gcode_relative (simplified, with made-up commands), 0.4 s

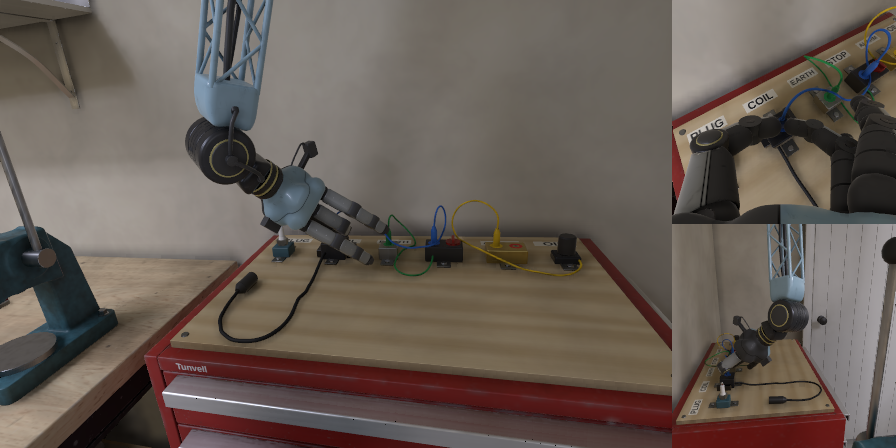R 596 -404 60, 42 -62 -67, -85 -53 -5, 3, tips 0 -16 158, 30 95 176, 0 10 161, -30 95 176. Camera -116 -314 315, 94 -12 -33, -16 -98 -9

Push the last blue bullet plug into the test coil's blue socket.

G91 G1 X3.1 Y-4.3 Z-0.2 A-2.5 B-0.3 C0.0 S5.8
M100 (thumb) 0.0 -9.0 4.0
M100 (middle) 0.0 13.9 7.1
